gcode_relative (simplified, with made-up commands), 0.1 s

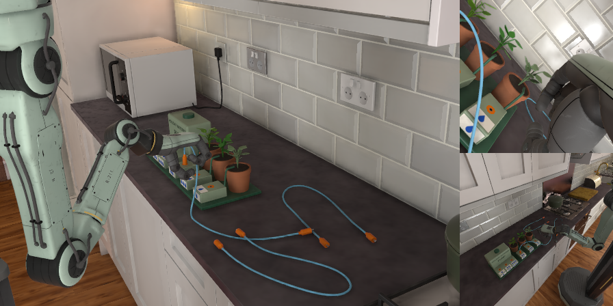R 543 85 127, 39 -22 -89, 91 -3 41, 9, tips 22 36 128, 24 76 131, 8 53 89, -14 48 79. Base. Camera -292 -924 711, 64 67 -38, 71 -70 -6

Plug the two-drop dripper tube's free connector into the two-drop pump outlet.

G91 G1 X-2.7 Y-9.2 Z-0.1 A2.2 B0.0 C-3.7 S8.8
